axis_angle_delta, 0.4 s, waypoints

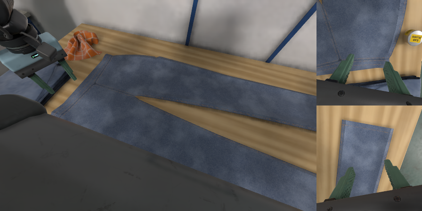R 278 -451 983, 0 1 -100, -92 -38 0, 60. L 337 387 978, 0 0 -100, -93 38 0, 60. Base. Head 20 58. Camera 187 24 1272, 50 18 -85, 34 -94 0

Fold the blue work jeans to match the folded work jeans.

right position: -4.1 -2.5 -4.0; rotation: 0.01 0.00 -1.00 15.6
left position: -3.7 6.6 -3.4; rotation: 0.01 0.03 1.00 15.8
base: 0.0 0.0 0.0
head: -0.1 -0.1
